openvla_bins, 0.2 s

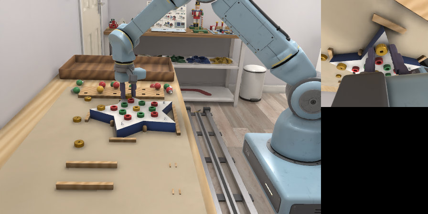R -127 -43 1029, -4 92 38, 81 -20 56, 31. Base. Camera 1181, 3 -92 -38

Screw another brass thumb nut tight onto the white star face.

131 129 125 131 48 95 109 128 128 128
